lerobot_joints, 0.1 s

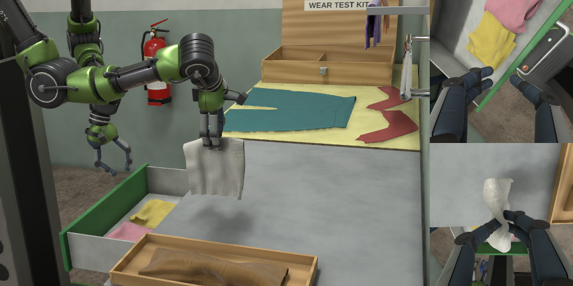R joints -3 20 86 45 -99 104, 586 -104 989, 0 7 -100, -1 -100 -7, 0, tips 0 -6 145, 12 10 146, -12 10 146. L joints -49 -32 112 21 -78 70, 216 74 819, 38 4 -92, -81 -46 -35, 27, tips 0 23 145, 12 -22 146, -12 -21 146. Torso joints 745. Base. Camera 974 -1205 1405, -32 89 -34, 95 32 -5
{"right_j1.pos": -3.4, "right_j2.pos": 20.1, "right_j3.pos": 86.1, "right_j4.pos": 44.6, "right_j5.pos": -98.7, "right_j6.pos": 104.2, "right_grip.pos": 0, "right_thumb_x.pos": 0.0, "right_thumb_y.pos": -6.3, "right_thumb_z.pos": 144.8, "right_index_x.pos": 11.5, "right_index_y.pos": 9.6, "right_index_z.pos": 146.2, "right_middle_x.pos": -11.5, "right_middle_y.pos": 9.7, "right_middle_z.pos": 146.0, "left_j1.pos": -49.1, "left_j2.pos": -31.9, "left_j3.pos": 111.7, "left_j4.pos": 20.9, "left_j5.pos": -77.5, "left_j6.pos": 70.2, "left_grip.pos": 21, "left_thumb_x.pos": 0.0, "left_thumb_y.pos": 22.7, "left_thumb_z.pos": 145.1, "left_index_x.pos": 11.5, "left_index_y.pos": -21.5, "left_index_z.pos": 146.4, "left_middle_x.pos": -11.5, "left_middle_y.pos": -21.3, "left_middle_z.pos": 146.5, "t1.pos": 745.1, "forward.pos": 0.0, "left.pos": 0.0, "turn_left.pos": 0.0}

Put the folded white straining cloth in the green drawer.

{"right_j1.pos": -3.4, "right_j2.pos": 20.1, "right_j3.pos": 86.2, "right_j4.pos": 44.6, "right_j5.pos": -98.7, "right_j6.pos": 104.2, "right_grip.pos": 0, "right_thumb_x.pos": 0.0, "right_thumb_y.pos": 14.4, "right_thumb_z.pos": 132.6, "right_index_x.pos": 11.5, "right_index_y.pos": -8.1, "right_index_z.pos": 137.9, "right_middle_x.pos": -11.5, "right_middle_y.pos": -6.8, "right_middle_z.pos": 138.6, "left_j1.pos": -67.1, "left_j2.pos": -30.7, "left_j3.pos": 109.8, "left_j4.pos": 14.5, "left_j5.pos": -75.3, "left_j6.pos": 78.5, "left_grip.pos": 22, "left_thumb_x.pos": 0.0, "left_thumb_y.pos": 23.0, "left_thumb_z.pos": 145.2, "left_index_x.pos": 11.5, "left_index_y.pos": -21.9, "left_index_z.pos": 146.5, "left_middle_x.pos": -11.5, "left_middle_y.pos": -21.7, "left_middle_z.pos": 146.6, "t1.pos": 745.1, "forward.pos": 0.0, "left.pos": 0.0, "turn_left.pos": 0.0}
